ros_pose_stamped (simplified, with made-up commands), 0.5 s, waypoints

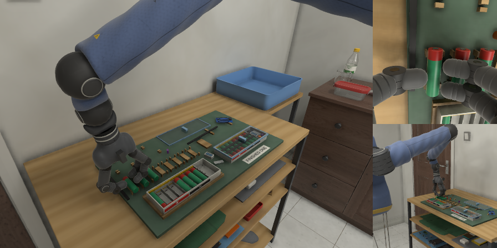R 755 75 35, -1 -21 -98, -3 -98 21, 16, tips 0 -20 159, 15 18 160, -15 18 160. Base. Camera 288 308 520, 61 -61 -50, -70 -71 1
pose: {position: {x: 0.7552, y: 0.0747, z: 0.0352}, orientation: {x: 0.994, y: -0.018, z: -0.004, w: 0.104}}
gripper: {position: 0.0159}
thumb: {thumb_x: 0.0000, thumb_y: -0.0201, thumb_z: 0.1586}
index: {index_x: 0.0152, index_y: 0.0182, index_z: 0.1605}
middle: {middle_x: -0.0152, middle_y: 0.0182, middle_z: 0.1605}
base: {forward: 0.0000, left: 0.0000, turn_left: 0.000}

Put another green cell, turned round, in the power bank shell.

pose: {position: {x: 0.7546, y: 0.0746, z: 0.0291}, orientation: {x: 0.995, y: -0.018, z: -0.003, w: 0.103}}
gripper: {position: 0.0132}
thumb: {thumb_x: 0.0000, thumb_y: -0.0171, thumb_z: 0.1585}
index: {index_x: 0.0152, index_y: 0.0153, index_z: 0.1604}
middle: {middle_x: -0.0152, middle_y: 0.0152, middle_z: 0.1604}
base: {forward: -0.0001, left: -0.0001, turn_left: 0.000}
